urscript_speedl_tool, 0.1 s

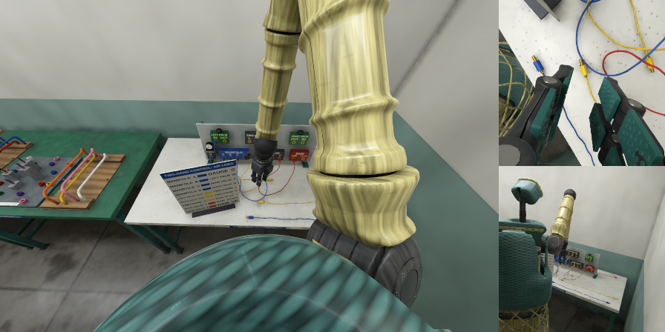R 47 634 465, -5 100 6, 68 -1 73, 30. Base. Head -34 49. Camera 872, 0 76 65, 100 0 0

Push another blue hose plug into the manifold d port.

speedl(in_tool([-0.060, -0.085, 0.145, 0.08, -0.03, -0.71]), a=5)
rq_move(186)
set_base([0.000, 0.000, 0.00])
set_head([0.00, 0.00])
